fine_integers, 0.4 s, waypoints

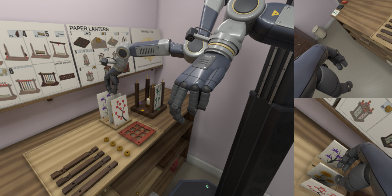R 563 -243 199, -9 8 -99, 77 -63 -12, 14, tips 15 32 125, 23 61 125, 6 61 125, -10 40 66, -22 39 59. L 303 200 326, 0 0 -100, -82 -57 0, 34, tips 15 -22 125, 23 -71 125, 6 -71 125, -10 -40 66, -21 -39 60. Base. Camera 410 493 498, -4 -91 -41, -100 3 3
56296,-24294,19896,-27414,-12943,730,1421,1482,3214,12461,2344,6123,12510,601,6148,12498,-993,4008,6615,-2156,3920,5941,30292,20004,32619,-27755,14627,17,3427,1509,-2208,12454,2342,-7149,12508,643,-7122,12529,-983,-4009,6613,-2138,-3911,5977,0,0,0

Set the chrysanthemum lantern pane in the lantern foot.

55960,-24383,16766,-27501,-13103,757,1392,1479,3263,12384,2349,6153,12509,593,6186,12482,-1007,4016,6613,-2134,3909,5970,30229,19972,32648,-27756,14624,11,3439,1524,-2188,12455,2340,-7155,12506,640,-7109,12513,-1020,-4009,6587,-2064,-3941,5951,0,-8,4
